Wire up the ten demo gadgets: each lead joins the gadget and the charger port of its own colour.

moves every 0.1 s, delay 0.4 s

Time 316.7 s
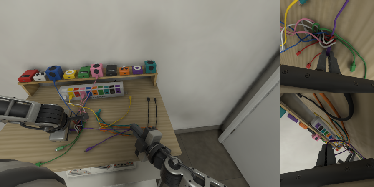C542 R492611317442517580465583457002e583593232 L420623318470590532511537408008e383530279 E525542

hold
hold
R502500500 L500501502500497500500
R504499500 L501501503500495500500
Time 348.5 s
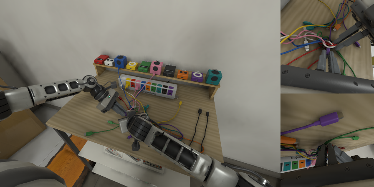C542 R486621334473567569407500464005e559585254 L481621340566573483475500403008e401559296 E525542

L502500499
L502500498
hold
hold
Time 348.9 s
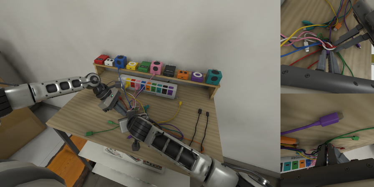C542 R486621334473567569407500464006e559585254 L482620339560579485475500403008e401558297 E525542

hold
L502501500500506501500
L503502502501512502500
L504502502501514502500
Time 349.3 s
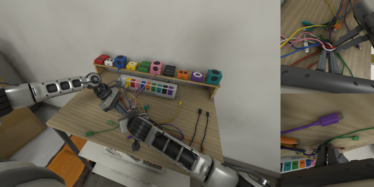C542 R486621334473567569407499464006e559585254 L483620339560579485475500403008e401558297 E525542

L504502501501514502500
L504501500500512501500
L504500500500510500500
L504500500500506499500
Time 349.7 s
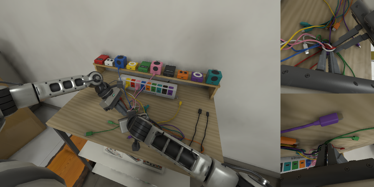C542 R486621334473567569407500464005e559585254 L483620340556580479465500406008e405560300 E525542

hold
hold
L502500499500500500500
hold
